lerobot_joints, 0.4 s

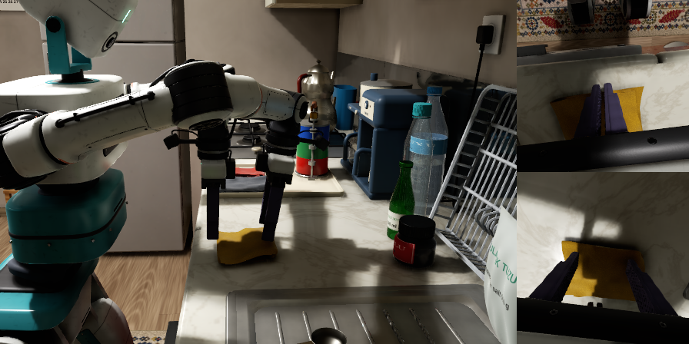R joints 110 14 -111 81 -60 83 60, 457 -48 44, -16 0 -99, 1 -100 0, 76. L joints 101 6 -94 101 102 -85 98, 342 -48 34, -3 0 -100, -6 100 0, 6. Torso joints 333. Base. Camera 389 -973 446, 5 96 -29, 100 -5 0
{"right_j1.pos": 109.9, "right_j2.pos": 13.7, "right_j3.pos": -111.1, "right_j4.pos": 81.1, "right_j5.pos": -60.0, "right_j6.pos": 82.6, "right_j7.pos": 59.7, "right_grip.pos": 60, "left_j1.pos": 100.7, "left_j2.pos": 5.7, "left_j3.pos": -93.9, "left_j4.pos": 101.4, "left_j5.pos": 101.6, "left_j6.pos": -85.0, "left_j7.pos": 98.0, "left_grip.pos": 5, "t1.pos": 333.2, "forward.pos": 0.0, "left.pos": 0.0, "turn_left.pos": 0.0}

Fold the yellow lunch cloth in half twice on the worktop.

{"right_j1.pos": 109.5, "right_j2.pos": 13.7, "right_j3.pos": -111.3, "right_j4.pos": 81.2, "right_j5.pos": -60.4, "right_j6.pos": 82.1, "right_j7.pos": 59.8, "right_grip.pos": 60, "left_j1.pos": 100.7, "left_j2.pos": 5.8, "left_j3.pos": -93.9, "left_j4.pos": 101.5, "left_j5.pos": 101.5, "left_j6.pos": -85.0, "left_j7.pos": 97.9, "left_grip.pos": 6, "t1.pos": 333.2, "forward.pos": 0.1, "left.pos": -0.1, "turn_left.pos": 0.0}
